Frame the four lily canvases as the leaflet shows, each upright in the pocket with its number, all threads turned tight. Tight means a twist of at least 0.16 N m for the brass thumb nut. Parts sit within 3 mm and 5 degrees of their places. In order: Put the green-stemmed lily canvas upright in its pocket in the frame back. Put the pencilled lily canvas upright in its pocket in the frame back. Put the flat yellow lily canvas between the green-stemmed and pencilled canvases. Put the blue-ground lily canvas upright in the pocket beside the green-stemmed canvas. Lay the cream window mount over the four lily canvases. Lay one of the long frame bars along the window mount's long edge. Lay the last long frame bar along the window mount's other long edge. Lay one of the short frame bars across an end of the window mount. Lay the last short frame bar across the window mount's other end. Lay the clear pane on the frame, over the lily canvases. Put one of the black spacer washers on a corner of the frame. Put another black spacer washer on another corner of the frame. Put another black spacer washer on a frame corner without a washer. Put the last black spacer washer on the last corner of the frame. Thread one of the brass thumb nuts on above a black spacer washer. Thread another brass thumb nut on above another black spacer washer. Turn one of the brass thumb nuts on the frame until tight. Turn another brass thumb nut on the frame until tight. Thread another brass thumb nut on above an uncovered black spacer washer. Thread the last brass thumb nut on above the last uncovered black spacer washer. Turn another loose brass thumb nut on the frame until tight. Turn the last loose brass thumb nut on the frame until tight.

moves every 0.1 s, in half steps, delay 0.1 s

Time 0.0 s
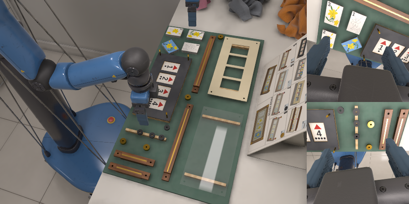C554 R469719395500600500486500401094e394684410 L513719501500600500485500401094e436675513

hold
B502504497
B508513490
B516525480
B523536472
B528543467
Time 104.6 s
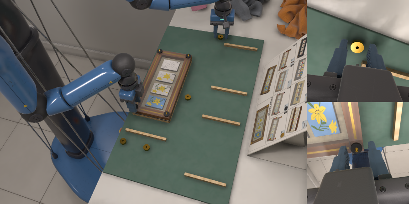C554 R454752422500600500481500402036e379709398 L543765516500600500599500485036e465694506

R516494442500412500500 L500510500499500498464
R516500438500406500500 L500504500
R516500438500404500500 L500500500500500500500
R516500438500402500500 L500498500
R516500438500402500500
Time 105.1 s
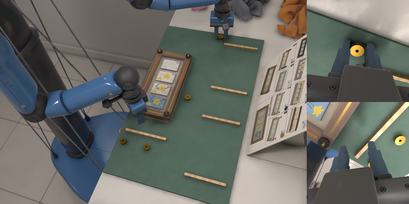C554 R458751405500600501564501423036e380709398 L543766516500600500599500484023e465694506

R516500438497404499500
R516500438497404499500
R515510440500406500500
R514530443500410500500
R511542457497430499500
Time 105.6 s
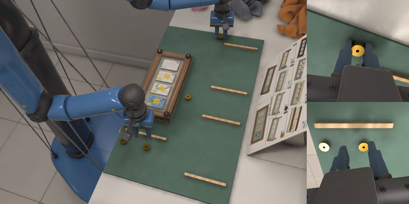C554 R462754388500600501600500503036e384709397 L543766516500600500599500484023e465694506

R506546478497464499500
R502536493499488498500
R499516498
hold
R500500500
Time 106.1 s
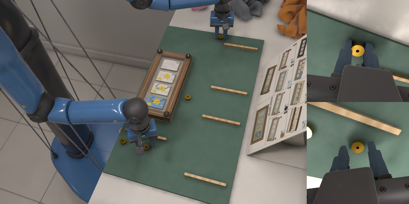C554 R463762385500600500598500519036e384709397 L543766516500600500599500484023e465694506

hold
R500504500 L497490499
R498512501 L497468499500498500500
R496518501 L487444490500486500500
R498518501 L466428473500468500500
R500512500500500500464 L442434452501446502500
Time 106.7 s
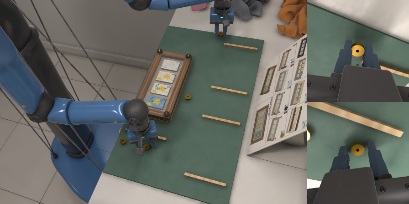C554 R463765385500600500598500519036e384709397 L541757515501600500600499493023e460697505

L420462435499422503500
L405486424498408501500
L400496421500404500500
L406498425499408503500
L415498433499418503500
